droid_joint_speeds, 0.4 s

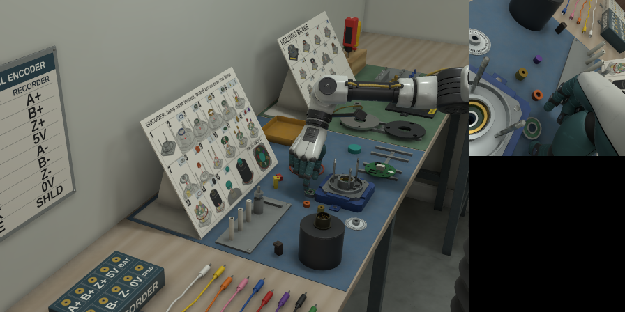R joints 7 52 79 86 -77 -72, 393 -464 42, 0 0 -100, 50 87 0, 28, tips 15 17 124, 15 76 126, 7 44 74, -10 40 66, -22 39 60. Torso joints 453. Base. Camera 627 846 797, -3 -89 -46, -100 3 0

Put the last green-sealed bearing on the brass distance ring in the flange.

[0.05, -0.13, -0.16, -0.13, 0.01, -0.10, 0.71, 0.000, 0.000, 0.000, 0.000, 0.000, 0.000, 0.000, 0.000, 0.000, 0.000, 0.000, 0.000, 0.000, 0.000, 0.000, 0.000, 0.000, 0.000, 0.000]
